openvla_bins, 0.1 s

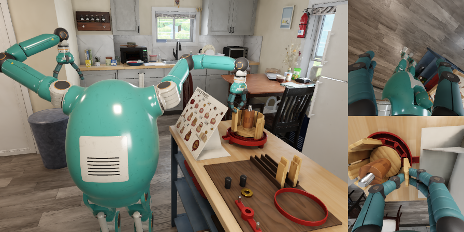R 335 -38 1206, -1 93 36, -97 8 -23, 4, tips 0 -9 145, 12 11 146, -12 11 146. L -593 -208 1266, 0 93 36, 76 -23 61, 126, tips 0 75 145, 12 -74 147, -12 -74 147. Base. Camera 605, 1 -93 -36

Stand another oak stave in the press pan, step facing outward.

131 131 130 129 127 130 0 128 128 128 128 128 128 128 128 128 128 128 128 128 128 128 255 128 128 128 128 128 128 128 128 128 128 128 128
